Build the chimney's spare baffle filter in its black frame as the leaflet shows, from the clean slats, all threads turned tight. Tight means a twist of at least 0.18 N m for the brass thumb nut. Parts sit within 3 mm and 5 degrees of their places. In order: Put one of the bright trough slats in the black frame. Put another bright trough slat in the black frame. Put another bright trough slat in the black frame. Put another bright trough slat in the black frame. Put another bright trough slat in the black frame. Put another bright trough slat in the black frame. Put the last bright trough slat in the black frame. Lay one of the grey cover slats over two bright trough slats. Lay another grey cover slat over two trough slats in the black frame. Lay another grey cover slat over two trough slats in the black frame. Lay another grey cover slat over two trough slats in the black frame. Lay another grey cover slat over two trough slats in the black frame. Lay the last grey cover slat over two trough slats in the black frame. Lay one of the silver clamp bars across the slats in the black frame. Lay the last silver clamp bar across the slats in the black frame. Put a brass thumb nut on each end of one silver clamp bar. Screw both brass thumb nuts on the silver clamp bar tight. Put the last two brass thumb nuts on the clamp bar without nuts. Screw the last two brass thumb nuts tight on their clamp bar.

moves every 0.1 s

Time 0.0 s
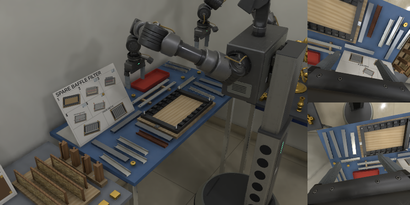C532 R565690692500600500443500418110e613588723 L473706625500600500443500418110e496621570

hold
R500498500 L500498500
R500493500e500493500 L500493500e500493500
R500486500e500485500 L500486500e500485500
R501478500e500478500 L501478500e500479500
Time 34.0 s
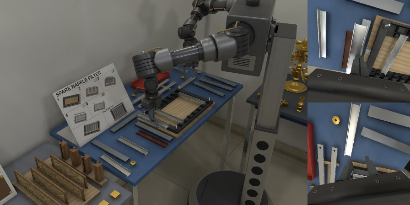C532 R552747720500600500596500472038e573651768 L496747608501600498562500578001e489645556

R506508558500539500500 L540502557
R505517551500531500500e536501521 L536509551500501499500
R504527535500519500500 L527519539
R501531519500508500500 L517526524500500499500
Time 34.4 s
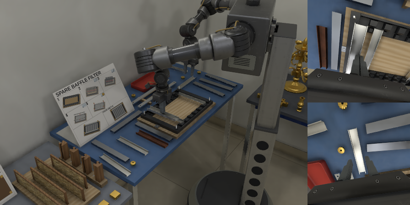C532 R554754737500600499580500440038e587652777 L508751626502600498563500578001e489652577

R500528506 L508527510
R499518500501500500500 L501519501
R500509499
R500502500 L500502500
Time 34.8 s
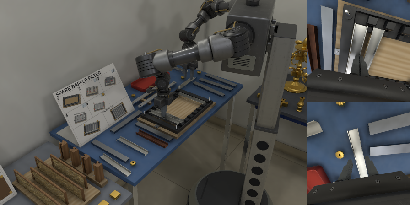C532 R554762739500600500579500439038e588657775 L510759628503600498562500578001e491658580

hold
hold
hold
hold
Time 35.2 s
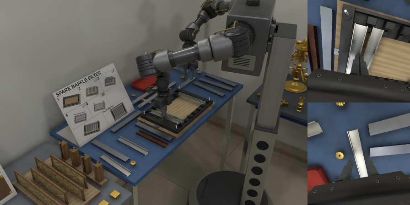C532 R554762739500600500579500439038e588657775 L510759628503600498562500578001e491658580

hold
R500500499
hold
hold
hold
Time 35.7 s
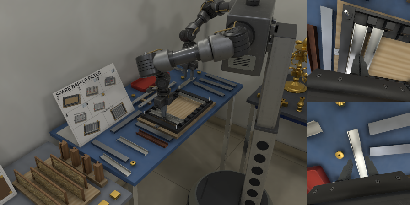C532 R554762739500600500579500439038e588657775 L510759628503600498562500578001e491658580

R500506499 L500504499
R501512499 L500509499
R501516499 L500511499
R500515500 L500508501
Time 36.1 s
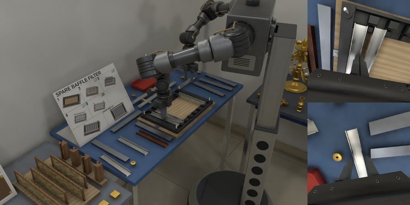C532 R554767738500600500579500439038e588659774 L510762628503600498562500578001e491660580

R500511499 L499505502
R500506500 L498502502
R500502500 L498502501501500502500
L500503500502500503500
